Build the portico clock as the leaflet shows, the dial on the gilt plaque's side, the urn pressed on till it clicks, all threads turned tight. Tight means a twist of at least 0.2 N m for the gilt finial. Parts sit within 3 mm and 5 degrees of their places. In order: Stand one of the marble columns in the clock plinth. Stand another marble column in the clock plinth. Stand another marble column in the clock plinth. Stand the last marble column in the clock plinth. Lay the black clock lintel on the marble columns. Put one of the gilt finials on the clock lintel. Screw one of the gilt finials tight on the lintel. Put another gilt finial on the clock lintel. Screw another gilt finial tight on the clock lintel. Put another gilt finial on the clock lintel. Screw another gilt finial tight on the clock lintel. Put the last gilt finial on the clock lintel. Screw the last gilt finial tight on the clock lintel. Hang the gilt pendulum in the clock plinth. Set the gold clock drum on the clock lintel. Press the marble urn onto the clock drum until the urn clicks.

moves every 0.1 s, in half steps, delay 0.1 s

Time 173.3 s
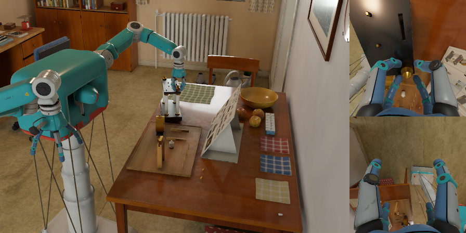C529 R412662494500600500455500589126t500427623i572500623m500572623r428500623e344636499 L513722742500600499555501584038t500526623i525500623m500474623r474500623e448647768

L500498500502384502500
L500500500502384500500t500498500i498500500m500502500r502500500
L498502500502384500500t500489500i490500500m500511500r511500500
L498504502500388500500t500488500i488500500m500512500r512500500
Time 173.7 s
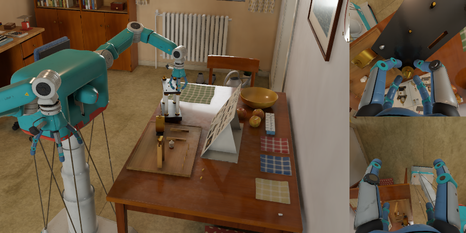C529 R412662494500600500455500589126t500427623i572500623m500572623r428500623e344636499 L513722742500600500472500596037t500525623i525500623m500475623r475500623e448647768

L498502502500422500500t500496499i497500499m500503499r503500499
L500500500500468500500t500496497i493500496m500507496r507500496
Lt500492495i487500493m500512493r512500493
L500498498500500500500t500488494i482500491m500517491r518500491
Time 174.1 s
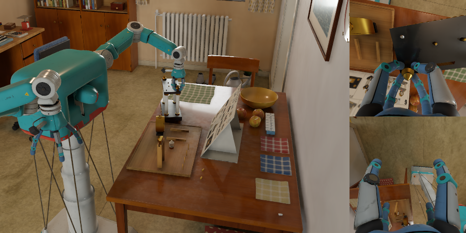C529 R412662494500600500455500589126t500427623i572500623m500572623r428500623e344636499 L513723742500600500433500574022t500518622i518500622m500483622r482500622e448647768

Li484500492r516500492
L498496500500504500500m500514493
L498496500500536500500
L498496500498578500500
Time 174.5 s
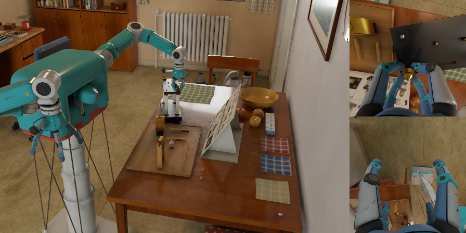C529 R412662494500600500455500589126t500427623i572500623m500572623r428500623e344636499 L513723742500600500441500581020t500518622i517500622m500485621r484500622e448647768

L498496500498602500500
L498496500498606498500
L498496500500608498500
L498496500500608500500
